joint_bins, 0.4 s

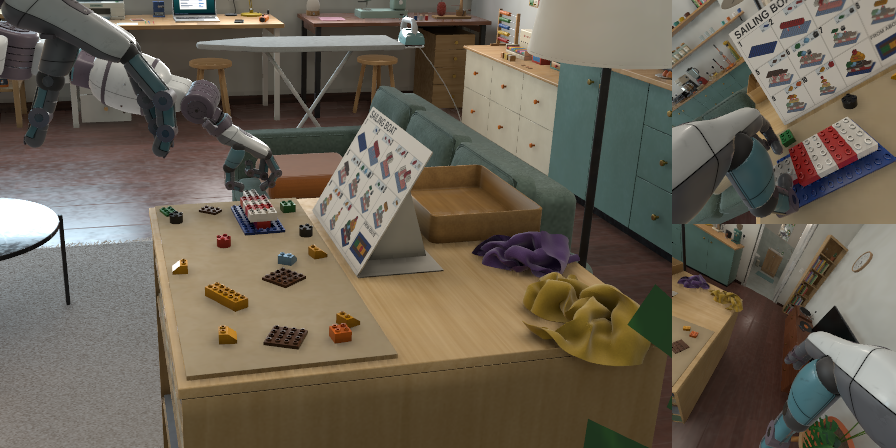R joints 108 66 -47 113 -102 101 -141, 632 -366 486, -1 0 -100, 100 0 -1, 119, tips 21 -14 152, 30 130 154, 6 130 155. L joints 92 84 -86 84 73 -40 29, 679 736 64, 1 -2 -100, -94 -33 0, 22, tips 24 -28 133, 25 -86 136, 8 -55 81. Torso joints 491. Base. Camera 909 -1314 736, -1 94 -35, 100 2 2

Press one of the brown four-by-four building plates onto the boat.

128 128 128 128 128 128 128 255 128 128 128 128 128 128 128 128 128 128 122 135 144 131 123 112 80 125 133 137 126 122 135 128 128 134 128 128 128 128
